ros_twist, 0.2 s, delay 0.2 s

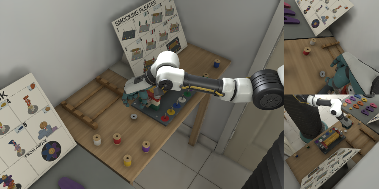R 619 -234 81, -1 0 -100, 100 0 -1, 23, tips 15 21 124, 15 73 125, 6 43 75, -10 40 66, -22 39 60. Base. Camera 536 402 789, 6 -70 -71, -99 -12 3

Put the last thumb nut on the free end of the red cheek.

twist: {linear: {x: 0.000, y: 0.001, z: -0.009}, angular: {x: 0.01, y: 0.00, z: 0.00}}
gripper: {position: 0.023}
thumb: {thumb_x: 0.000, thumb_y: 0.000, thumb_z: 0.000}
index: {index_x: 0.000, index_y: 0.000, index_z: 0.000}
middle: {middle_x: 0.000, middle_y: 0.000, middle_z: 0.000}
ring: {ring_x: 0.000, ring_y: 0.000, ring_z: 0.000}
little: {little_x: 0.000, little_y: 0.000, little_z: 0.000}
cmd_vel: {linear: {x: 0.000, y: 0.000}, angular: {z: 0.00}}
